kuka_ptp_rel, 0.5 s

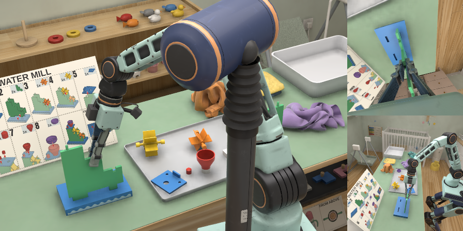R joints -12 26 27 101 8 45 -66, 426 359 149, -3 34 -94, -99 -11 -1, 7. Torso joints 274. Base. Camera -823 464 1070, 81 -22 -54, -29 -96 -3

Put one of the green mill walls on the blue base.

PTP_REL {A1 -0.21, A2 1.42, A3 -0.20, A4 0.86, A5 -0.36, A6 -2.14, A7 -0.27}
GRIP(0.4)
